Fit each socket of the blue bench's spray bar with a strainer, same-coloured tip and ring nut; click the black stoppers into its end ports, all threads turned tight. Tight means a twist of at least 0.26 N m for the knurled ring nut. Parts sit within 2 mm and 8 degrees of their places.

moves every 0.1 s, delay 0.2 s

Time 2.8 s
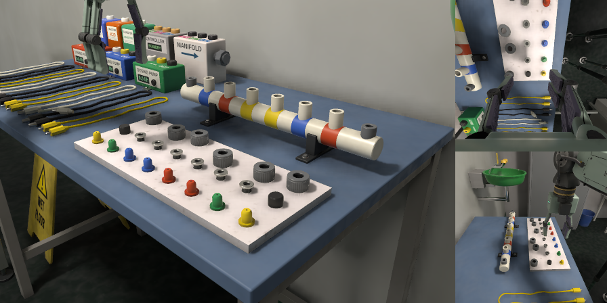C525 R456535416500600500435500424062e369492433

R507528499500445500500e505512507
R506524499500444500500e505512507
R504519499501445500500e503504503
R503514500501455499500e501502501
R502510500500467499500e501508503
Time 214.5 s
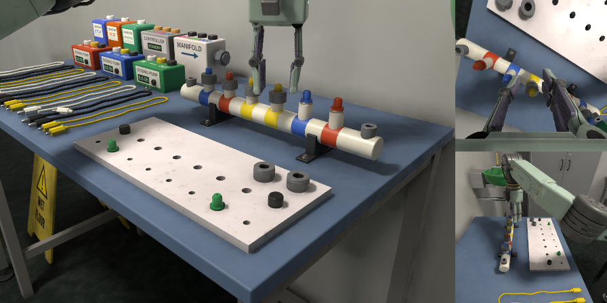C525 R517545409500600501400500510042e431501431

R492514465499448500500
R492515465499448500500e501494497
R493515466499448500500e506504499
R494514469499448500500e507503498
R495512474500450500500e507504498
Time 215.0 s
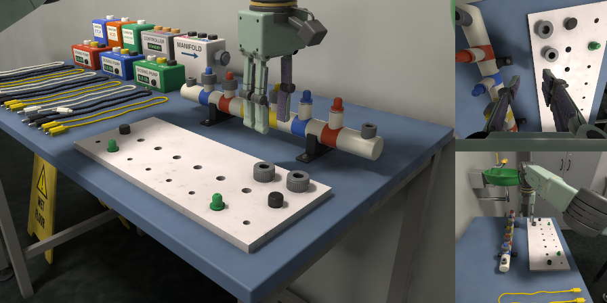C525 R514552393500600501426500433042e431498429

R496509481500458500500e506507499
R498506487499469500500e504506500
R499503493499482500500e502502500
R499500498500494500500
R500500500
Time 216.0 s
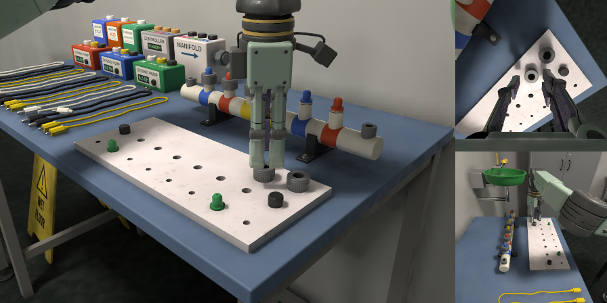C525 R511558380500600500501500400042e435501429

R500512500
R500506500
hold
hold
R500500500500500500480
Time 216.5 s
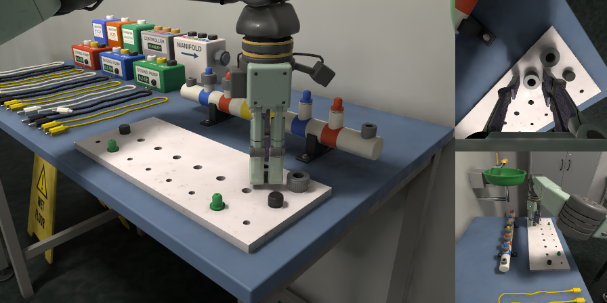C525 R511564380500600500500500400042e435503429

hold
hold
hold
hold
hold
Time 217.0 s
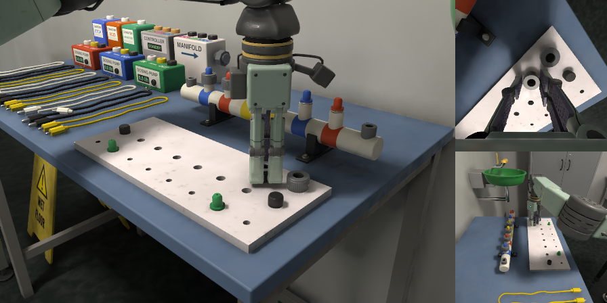C525 R511564380500600500500500400030e435503429

hold
hold
R500496500
R500491500500498500500
R501482502500490500500
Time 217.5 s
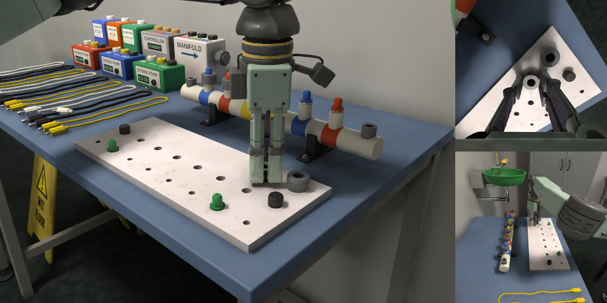C525 R511564380500600500500500400029e435503429

R502475503500479500500
R503469506500465500500e500491496
R505465509500455500500e500490495
R508464513500450500500e501487493
R510465516500449500500e503489493
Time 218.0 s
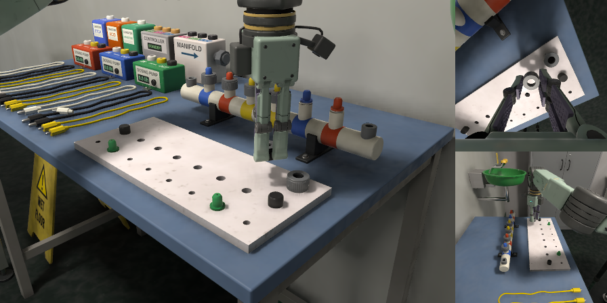C525 R512554381500600500528500404029e434499428

R512468519500449500500e504489493
R514472523500449500500e503484490
R516476526501449500500e505485489
R518481529501449500500e509497492
R520488532500449500500e511501493
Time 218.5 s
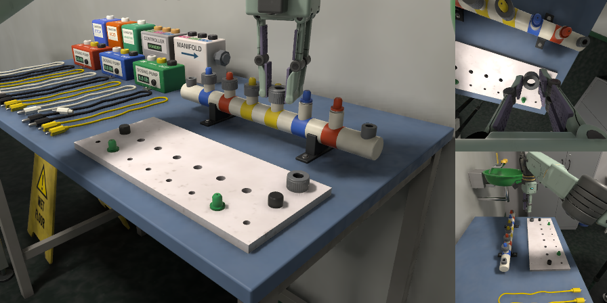C525 R518536392500600500596500471029e436491423

R520496532500449500500e511499492
R518505530501449500500e509499493
R516513525501451500500
R511519518501459499500
R506520510501470499500
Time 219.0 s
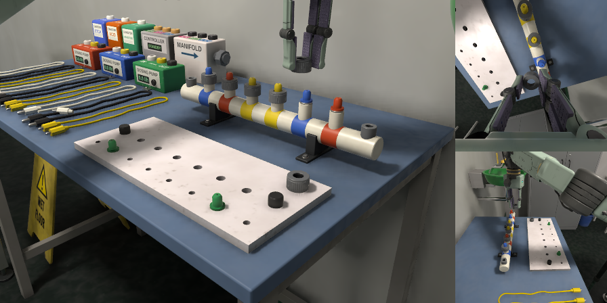C525 R528533407499600500581501558029e441491419

R502521504501484499500
R501521501500494500500
R500515499
hold
hold
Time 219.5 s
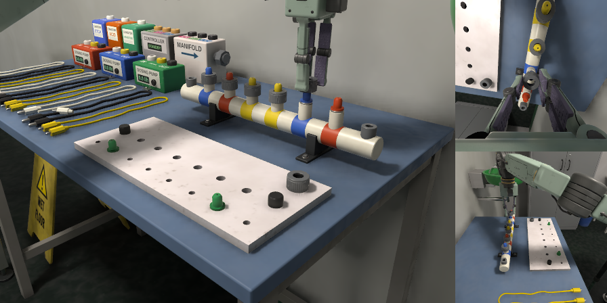C525 R530542411500600500555500584029e441494421

hold
R500505500
R500509500
R500510501
R500506501
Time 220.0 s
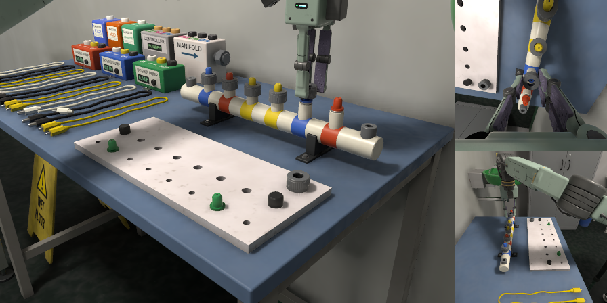C525 R530544411500600500555500583029e441495421

R500503500
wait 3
R499502500
R499501500
R500501500
hold
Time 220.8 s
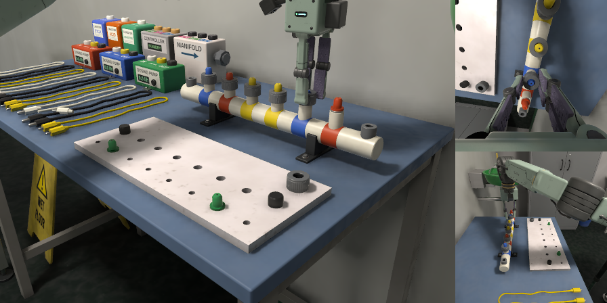C525 R530547411500600500555500583029e441495422

R501500500
hold
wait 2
R499500500
R499502500
R500504500
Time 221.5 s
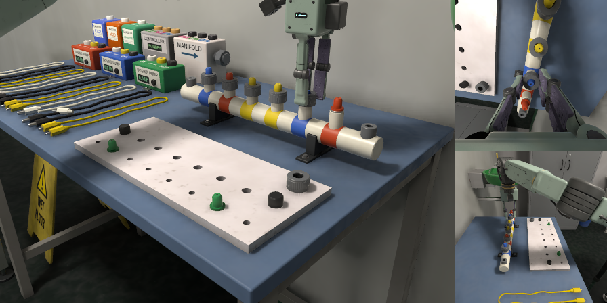C525 R530547411500600500555500583029e441496422

R501504500
hold
hold
R500501500500522500500
R500502500500544500500
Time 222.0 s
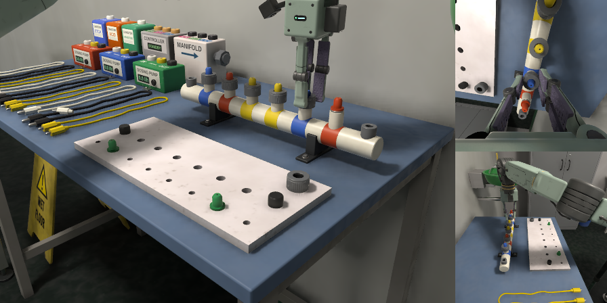C525 R530548411500600500555500583029e441496422

R500502500500556500500
R500502500500557500500
R501502500500557500500
R501502500500557500500
R501502499500556500500
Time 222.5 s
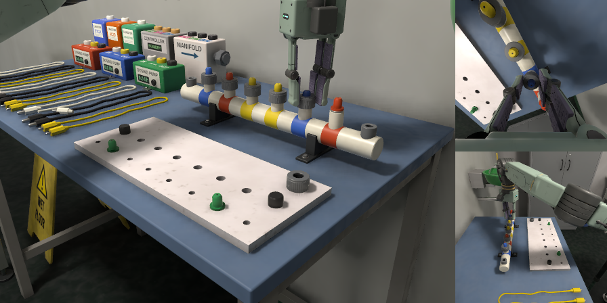C525 R530548411500600500600500509029e442500424

R500502499500557500500
R500502499500558500500
R500502500500558500500
R501502499500557500500
R501502499500556500500
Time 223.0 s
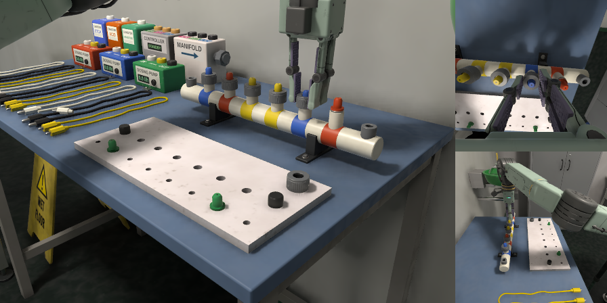C525 R530548411500600500561500421029e442504425

R501502499500558500500
R500502499500557500500
R500502499500558500500
R500502499500557500500
R500502499500557500500
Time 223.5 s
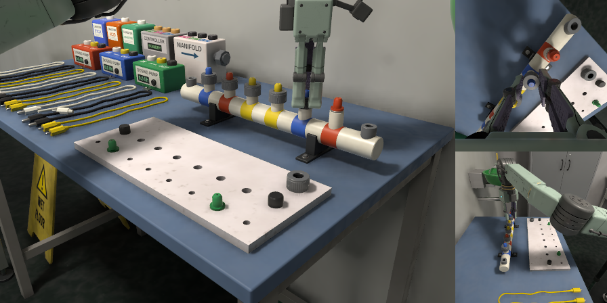C525 R530548411500600500477500403029e443506425

R500502499500558500500
R500502499500558500500
R500502499500557500500e501497499
R500502499500557500500
R500502499500558500500
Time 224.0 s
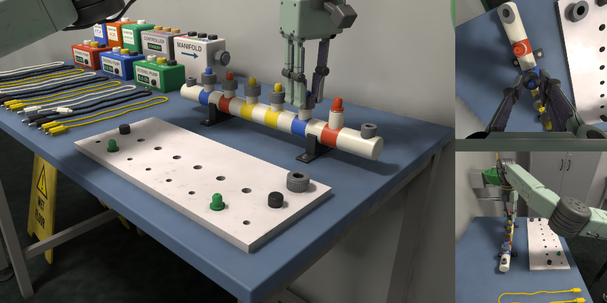C525 R530548411500600500406500466029e444509426

R500502499500557500500
R500502499500557500500
R500502499500558500500
R500502499500558500500e499498500
R500502499500556500500e496493500
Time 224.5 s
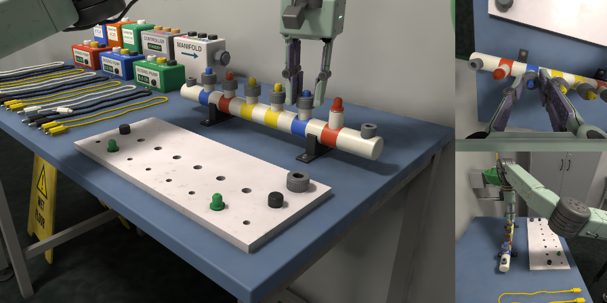C525 R530548411500600500421500562029e444509425

R500502500500553500510
R500502500500536500507
R500501500500514500500
hold
hold
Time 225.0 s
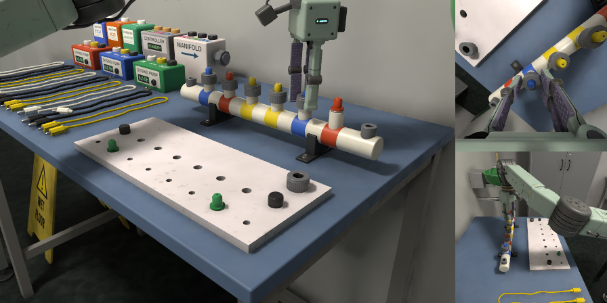C525 R530549411500600500490500600036e444508425

hold
R500500501500496500500
R500500500500477500500
R500500500500457500500
R500500500500446500500
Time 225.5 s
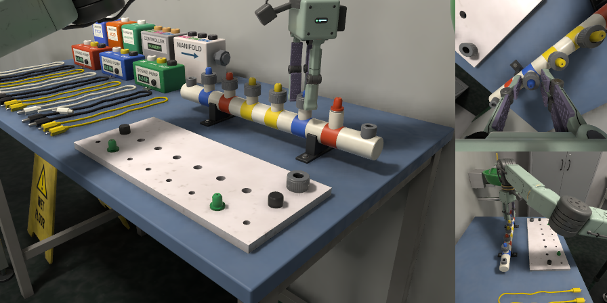C525 R530549411500600500486500599036e444508425

R500500500500444499500
R500500500500443499500
R500500500500442500500
R500500500500443500500
R500500500500442500500
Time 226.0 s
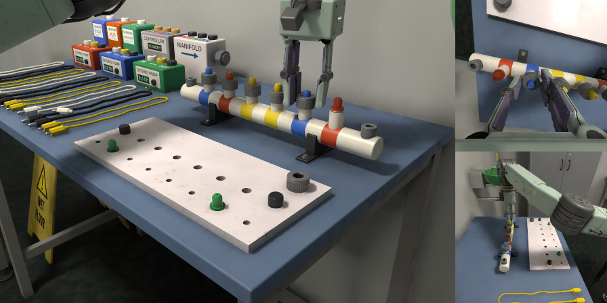C525 R530549411500600500411500546036e443505425

R500500500500443500500
R500500500500443500500
R500500500500444500500
R500500500500443500500
R500499500500443499500
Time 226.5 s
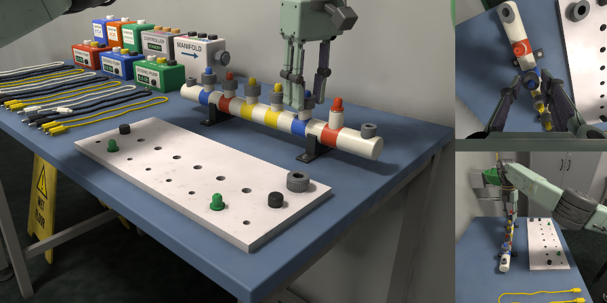C525 R530549411500600500420500440036e442501424

R500500500500443500500
R500500500500443500500
R500500500500443500500
R500500500500443500500e497496499
R500500501500443500500e499500500
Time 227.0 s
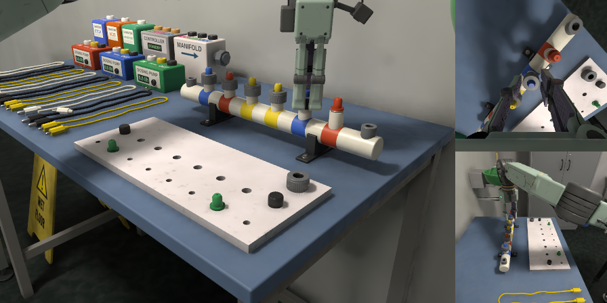C525 R530549411500600500508500400036e441497423

R500500500500443500500
R500500500500444500500e499496499
R500500499500443500500e500502501
R500500500500442500500
R500501500500443500500e500499499
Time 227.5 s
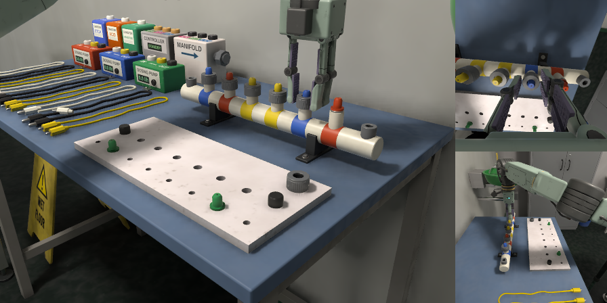C525 R530549411500600500589500454036e441496422

R500499500500444500500e500502501
R500500500500443500500
R500500500500443500500
R500500500500443500500
R500500500500446500500
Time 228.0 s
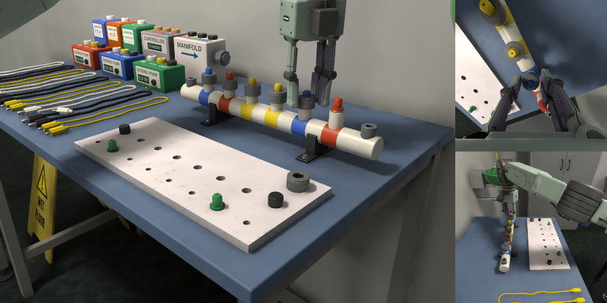C525 R530549411500600500591500541036e441497423

R500500500500466500500
R500500500500487500500
hold
R500500500500500500488
hold
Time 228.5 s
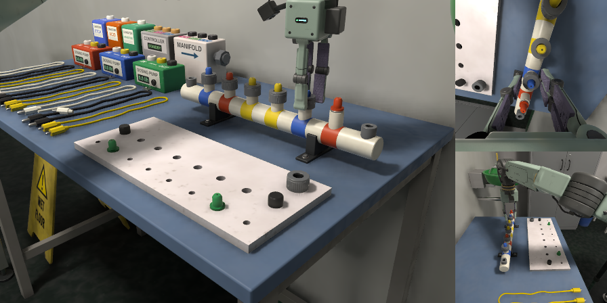C525 R530549411500600500551500586036e440493421

hold
hold
hold
hold
hold
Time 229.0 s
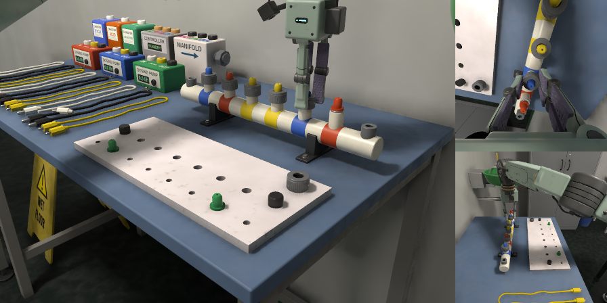C525 R530549411500600500551500586029e440493421

hold
R500500501500522500500
R500500501500545500500
R500500501500557500500
R500500501500556500500
R500500501500556500500
R500500501500558500500
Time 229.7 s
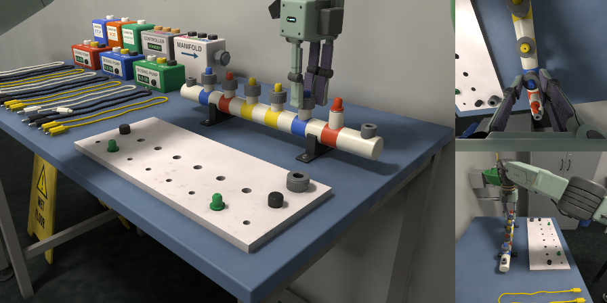C525 R530549411500600500586500551029e441495422

R501500500500557500500
R501500500500557500500
R501500500500557500500
R501500500500558500500
R501500500500558500500
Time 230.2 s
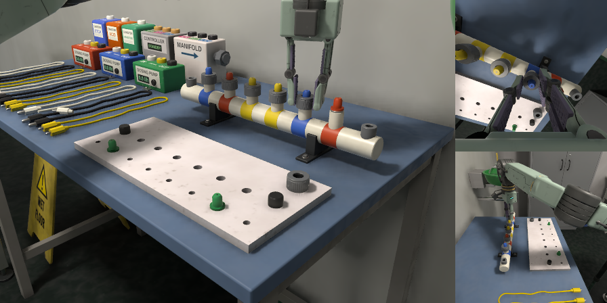C525 R530549411500600500590500455029e441500424

R501500500500558500500
R501500500500557500500
R501500500500558500500
R501500500500558500500
R501500500500557500500
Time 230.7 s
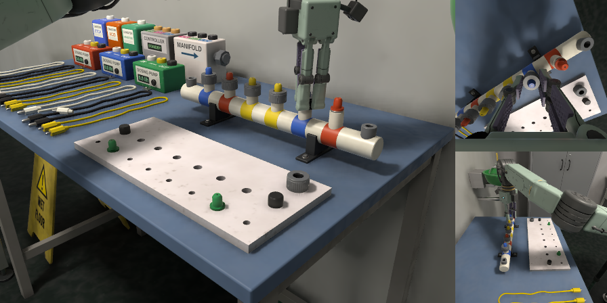C525 R530549411500600500499500400029e442504425

R500500499500557500500
R500500499500557500500
R500500499500558500500
R500500499500556500500
R500500499500558500500
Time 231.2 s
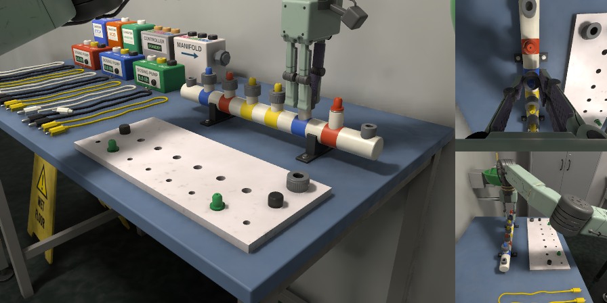C525 R530549411500600500420500440029e443507425

R500500500500558500500
R500500500500557500500e498497500
R500500500500558500500
R500500500500558500500
R500500500500556500500
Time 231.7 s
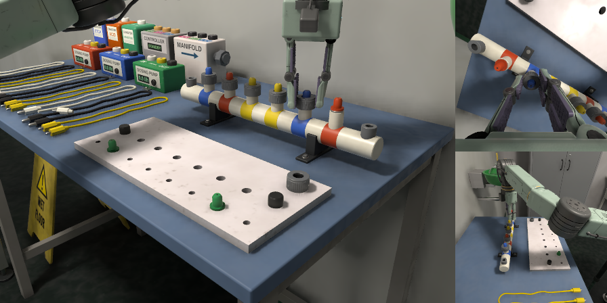C525 R530549411500600500406500534029e444508426

R500500500500557500500
R500500500500553500510
R500500500500535500507
hold
hold
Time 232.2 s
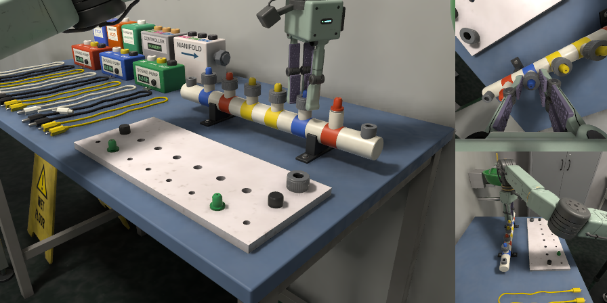C525 R530549411500600500485500599031e444510426

hold
hold
R500500500500496500500
R500500500500478500500
R500500500500457500500
R500500500500445500500
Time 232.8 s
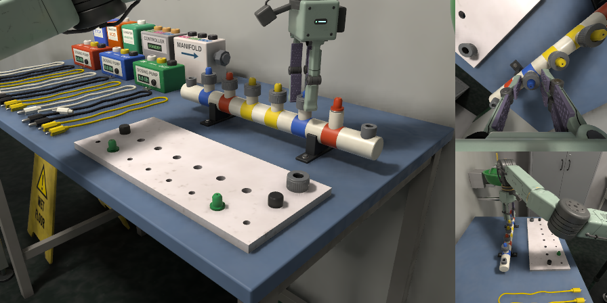C525 R530549411500600500486500599036e444510426

R500500500500442500500
R499500500500444500500
R499500501500443500500
R500500500500442500500
R501500500500442500500
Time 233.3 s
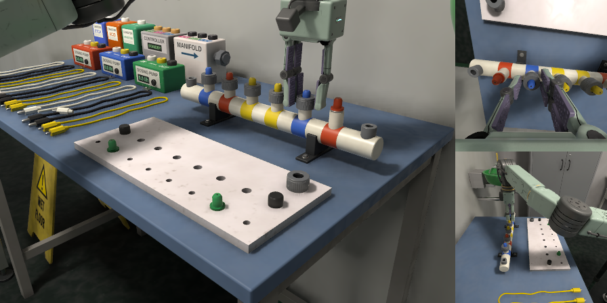C525 R530549411500600500416500555036e443508425

R500500500500443500500
R500499500500443500500
R500499500500442499500
R500500500500442500500
R499500500500443500500
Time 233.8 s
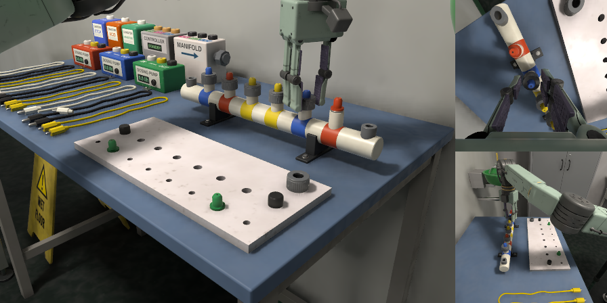C525 R530549411500600500414500449036e443504425

R500500500500444500500
R500500500500444500500
R500500500500442500500
R500500500500442500500
R500500500500443500500
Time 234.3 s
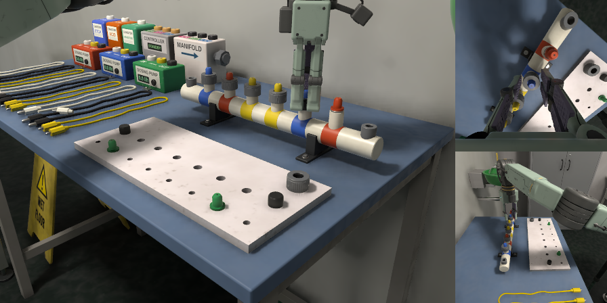C525 R530549411500600500487500401036e442501424

R500500500500444500500
R500499500500442500500
R500500500500442500500e500500500
R500500500500443500500
R500501500500443500500
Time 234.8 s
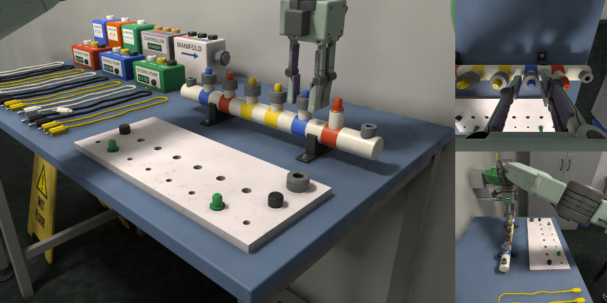C525 R530549411500600500583500445036e441497423

R500499500500443500500e500500500
R500499500500443500500e501504501
R500501501500443500500
R500500500500442500500
R500499499500446500500
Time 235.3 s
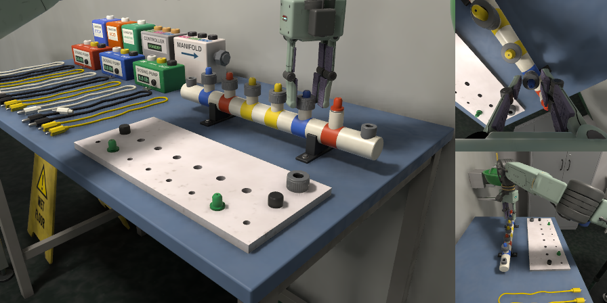C525 R530549411500600500595500531036e441497423

R500500499500466500500
R500500500500486500500
hold
R500500501500500500488
hold
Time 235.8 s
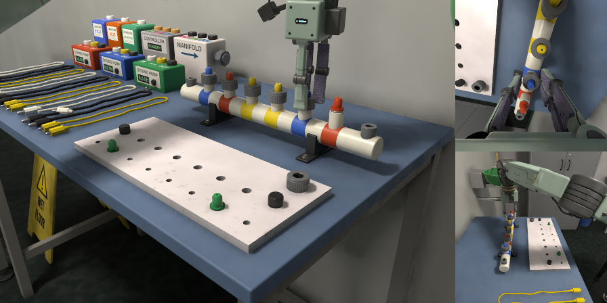C525 R530549411500600500551500586036e440494421

hold
hold
R500500500
hold
hold
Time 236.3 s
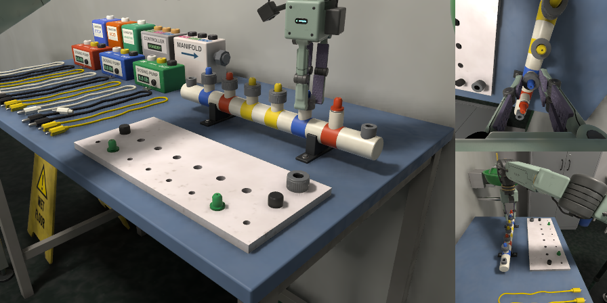C525 R530549411500600500551500586030e440494421

hold
R500500500500523500500
R500500500500545500500
R500500500500557500500
R500500500500557500500
R500500500500556500500
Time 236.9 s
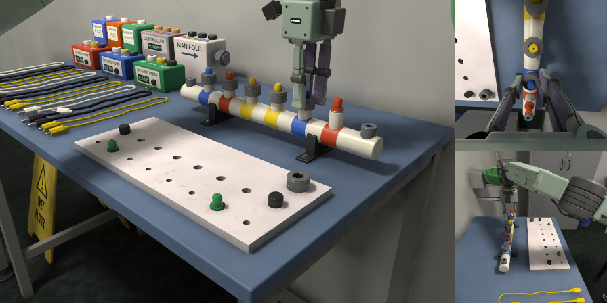C525 R530549411500600500574500567029e441495422

R500500500500556500500
R500500500500557500500
R500500500500558500500
R500500500500557500500
R500500500500557500500
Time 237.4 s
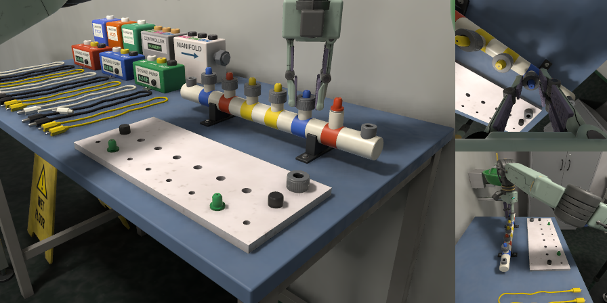C525 R530549411500600500596500473029e441500424

R500500500500557500500
R500500500500556500500
R500500500500557500500
R500500500500558500500
R500500500500557500500
